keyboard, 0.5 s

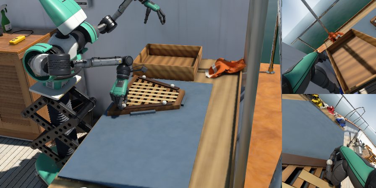R -129 784 1313, 0 100 -1, -31 -1 -95, 6, tips 18 34 106, 18 65 107, 7 45 65, -10 42 57, -22 41 52. L 50 576 2001, 0 100 0, -95 0 32, 96, tips 15 12 123, 21 -106 124, 4 -106 125, -12 -107 122, -28 -104 102. Base. Camera 1677, -3 48 88, 100 6 0

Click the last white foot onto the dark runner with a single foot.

R> a2 f3 w1 x6
